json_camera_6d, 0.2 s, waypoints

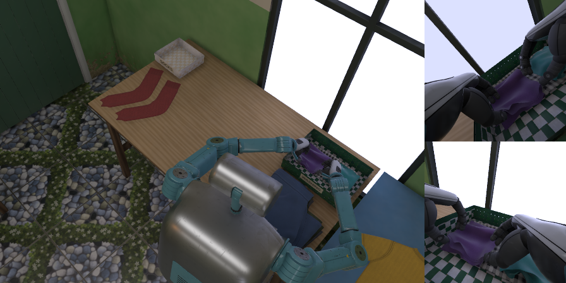R 506 123 1751, -36 10 93, 67 -67 33, 29, tips 15 25 125, 21 69 125, 4 69 125. L 424 63 1793, 20 56 80, -71 65 -28, 30, tips 15 -24 125, 21 -70 125, 4 -70 125. Base. Camera 1538, 3 -58 -82
{"right": {"position": [0.506, 0.123, 1.751], "rotation": [-0.649, -0.740, -0.175, 0.670, -0.666, 0.328], "gripper": 0.029, "thumb": [0.015, 0.025, 0.125], "index": [0.021, 0.069, 0.125], "middle": [0.004, 0.069, 0.125]}, "left": {"position": [0.424, 0.063, 1.793], "rotation": [0.676, 0.511, -0.531, -0.708, 0.650, -0.275], "gripper": 0.030, "thumb": [0.015, -0.024, 0.125], "index": [0.021, -0.070, 0.125], "middle": [0.004, -0.070, 0.125]}, "base": [0.000, 0.000, 0.000]}

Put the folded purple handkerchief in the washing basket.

{"right": {"position": [0.505, 0.128, 1.744], "rotation": [-0.647, -0.750, -0.135, 0.669, -0.644, 0.372], "gripper": 0.034, "thumb": [0.015, 0.022, 0.125], "index": [0.021, 0.071, 0.125], "middle": [0.004, 0.072, 0.125]}, "left": {"position": [0.417, 0.068, 1.788], "rotation": [0.689, 0.511, -0.514, -0.711, 0.612, -0.345], "gripper": 0.036, "thumb": [0.015, -0.022, 0.125], "index": [0.021, -0.072, 0.125], "middle": [0.004, -0.073, 0.125]}, "base": [0.000, 0.000, 0.000]}
